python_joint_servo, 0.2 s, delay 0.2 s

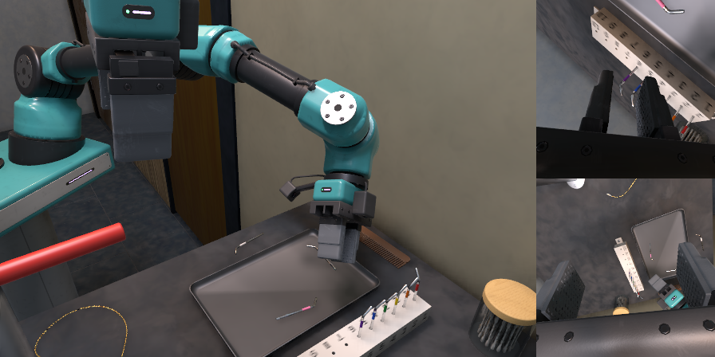R joints -16 52 33 -24 105 -40, 753 -216 400, -9 -10 -99, -79 62 1, 94. L joints -9 72 34 26 61 -22, 870 20 111, 18 -69 -70, 39 70 -60, 26. Camera 992 -433 530, -40 75 -53, 88 47 0
right.servo_j([-0.272, 0.915, 0.583, -0.426, 1.841, -0.694])
right.gripper.move(0.094)
left.servo_j([-0.160, 1.260, 0.593, 0.446, 1.066, -0.379])
left.gripper.move(0.026)

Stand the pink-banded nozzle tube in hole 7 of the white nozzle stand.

right.servo_j([-0.272, 0.914, 0.584, -0.425, 1.841, -0.693])
left.servo_j([-0.243, 1.360, 0.409, 0.115, 1.270, -0.887])
